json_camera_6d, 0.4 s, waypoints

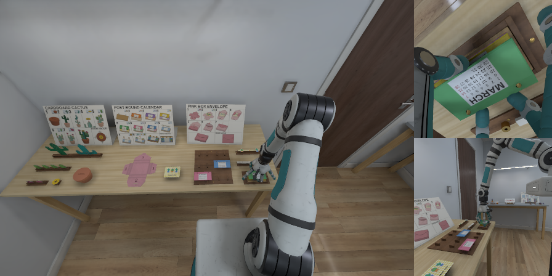R 316 228 993, 0 66 76, -1 -76 66, 61, tips 0 -39 146, 89 -29 145, 23 31 146, -23 31 147, -100 -32 140. Base. Camera 936, 0 -66 -75
{"arm": {"position": [0.316, 0.228, 0.993], "rotation": [-1.000, 0.011, -0.007, -0.013, -0.755, 0.655], "gripper": 0.061, "thumb": [0.000, -0.039, 0.146], "index": [0.089, -0.029, 0.145], "middle": [0.023, 0.031, 0.146], "ring": [-0.023, 0.031, 0.147], "little": [-0.100, -0.032, 0.140]}, "base": [0.000, 0.000, 0.000]}

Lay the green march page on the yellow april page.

{"arm": {"position": [0.316, 0.230, 0.995], "rotation": [-1.000, 0.012, -0.007, -0.013, -0.756, 0.655], "gripper": 0.046, "thumb": [0.000, -0.031, 0.144], "index": [0.089, -0.029, 0.145], "middle": [0.021, 0.025, 0.144], "ring": [-0.022, 0.024, 0.145], "little": [-0.100, -0.032, 0.140]}, "base": [0.000, 0.000, 0.000]}
